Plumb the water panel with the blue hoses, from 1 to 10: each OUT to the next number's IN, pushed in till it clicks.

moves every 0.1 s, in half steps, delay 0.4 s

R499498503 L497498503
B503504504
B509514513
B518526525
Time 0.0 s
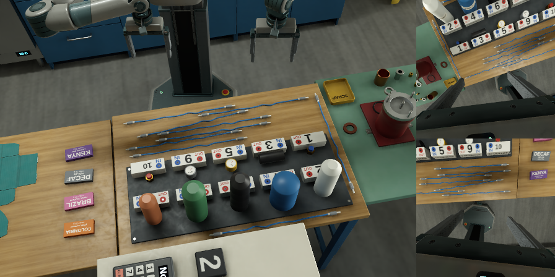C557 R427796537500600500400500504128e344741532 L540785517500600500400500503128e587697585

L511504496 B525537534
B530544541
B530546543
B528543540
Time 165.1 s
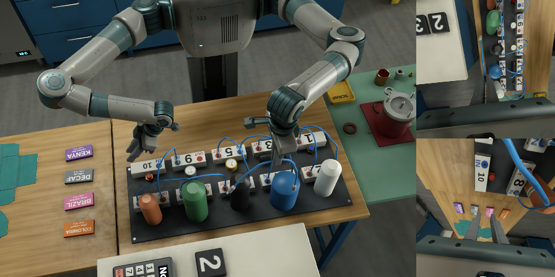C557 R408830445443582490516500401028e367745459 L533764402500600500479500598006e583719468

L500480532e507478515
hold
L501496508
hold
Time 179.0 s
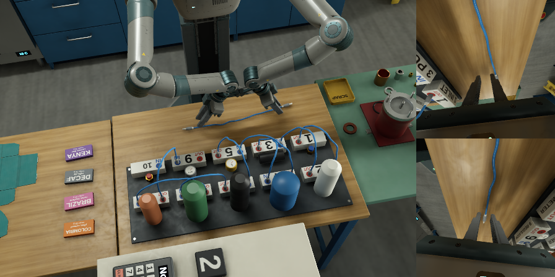C557 R468869508453588492517500401028e423779494 L555869523546588508483500599029e595764526

R436538489493502532500 L536538526506484479500
R454530494495502523500 L526534517503488484500
R472520498 L515524508
R487512500
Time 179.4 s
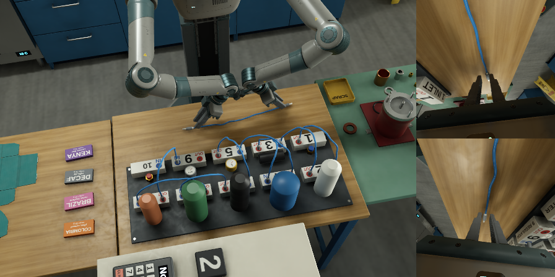C557 R464872507447584491516500401023e424780494 L560872532556582515475500597023e592768526

hold
hold
R499502503500500500477 L499502503500500500478
hold
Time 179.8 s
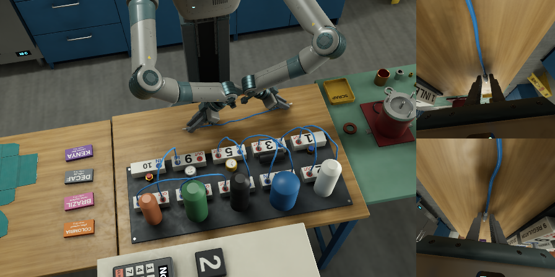C557 R457877506437577490515500401023e426785495 L564877534561577520469500595023e590774526

hold
R499502498500500500500
hold
hold
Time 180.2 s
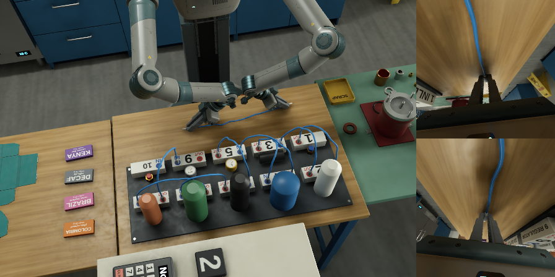C557 R457877506437577490515500401012e427785496 L564877534561576520469500595012e590774526

hold
R494486496498502494500e487482494 L489486493495498504500
R490472489494506487500 L478470484490496509500
R482460483491512478500 L462456474482490516500
R479456480488518470500 L448452470476484523500e530454507
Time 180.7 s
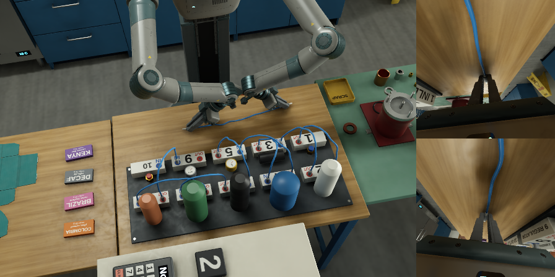C557 R457877506436577491515500401012e427785496 L564877534561576520469500595012e590774526

R474456477486522464500 L440456465471480528500e531458511
R472458473483522459500 L432458457468480531500
R469460468482524457500 L426460452466478532500
R467462464482524457500 L420460446464478533500
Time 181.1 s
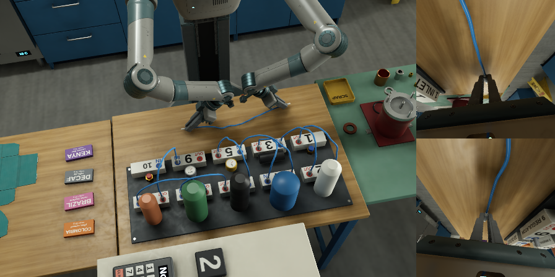C557 R455874504442581490511496401012e422782494 L561873531556581517466504594012e591771526

R464462461482524457500 L412462442464478533500
R464462459482524457500 L407462440464478533500
R463462457482524457500 L404464436466478532500e499496498
R462462453482524457500 L401464435466480532500e492498494
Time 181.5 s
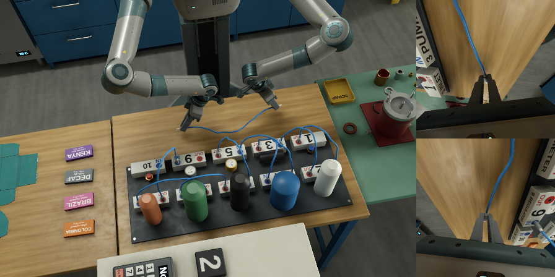C557 R451867499459591488497486401012e403775494 L550867525541591508454513588012e596765527

R461464452482524457500 L400466431466480532500e487504492
R461466452482524457500 L398468430466480532500e484512490
R461470452481524456500 L398470430466478532500e477520488
R463470451480524456500 L395470429466478532500e475526487
